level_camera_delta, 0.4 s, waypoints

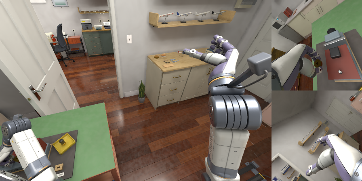R 210 113 363, -42 -17 89, 90 -20 38, 96, tips 15 -12 123, 21 106 124, 4 106 125, -13 107 122, -28 104 102. L -596 613 219, 0 100 1, 82 0 57, 21, tips 15 -27 124, 24 -61 125, 6 -64 125, -10 -43 56, -22 -42 51. Base. Camera 778, 0 63 77, 100 0 0

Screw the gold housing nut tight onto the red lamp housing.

R500500500 L507488534499465499485t502483495i499508497m500509496r500500501l501501500 B500500500
